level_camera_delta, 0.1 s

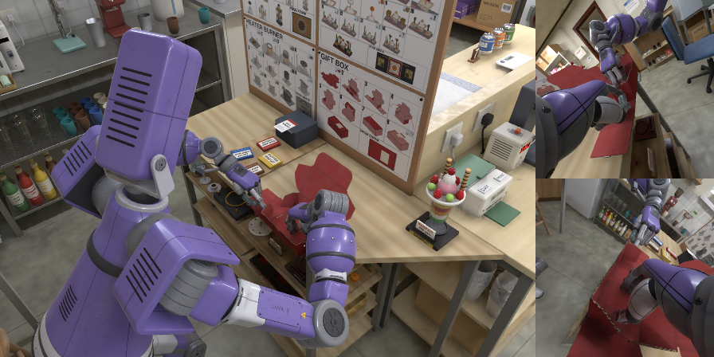R 40 933 811, 0 100 0, -59 0 81, 41, tips 15 19 125, 24 75 125, 6 75 125, -10 40 66. L -100 933 944, 25 95 -18, -77 31 56, 0, tips 33 -78 94, 29 -108 122, 5 -40 64, -9 -37 59. Base. Camera 1800, -4 66 75, 100 6 0

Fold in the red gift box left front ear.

R500508499500500501501t501500500i500500500m500501501r500500501 L518501474t500500500i500498499m500500501r500500500 B500500500
